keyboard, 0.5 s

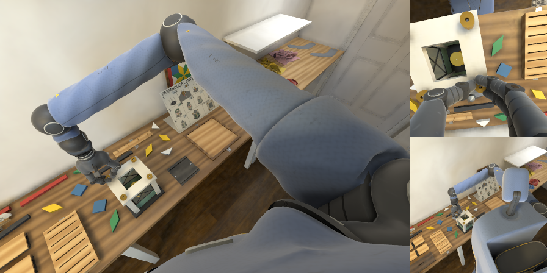R -429 699 345, -1 100 1, -84 0 -55, 5, tips 0 -17 175, 15 2 172, -15 19 178. Base. Camera 906, 0 77 64, 100 0 0

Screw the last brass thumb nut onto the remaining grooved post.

> e3 x5 index 0 4 3 middle 0 -2 -1
